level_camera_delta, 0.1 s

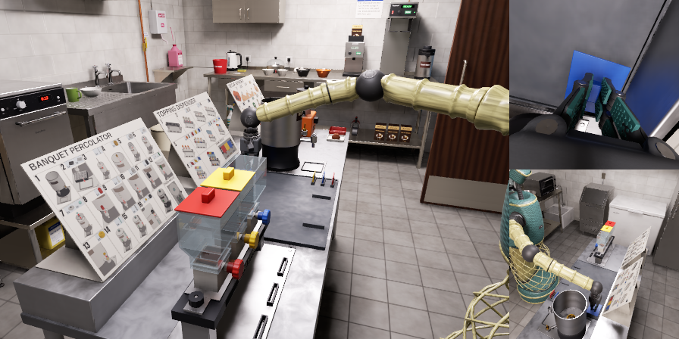R -14 574 1400, 0 100 -1, -96 0 29, 15. Base. Camera 614, 0 38 93, 100 0 0

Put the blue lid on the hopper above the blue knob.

R500498498500500500492 B500500500
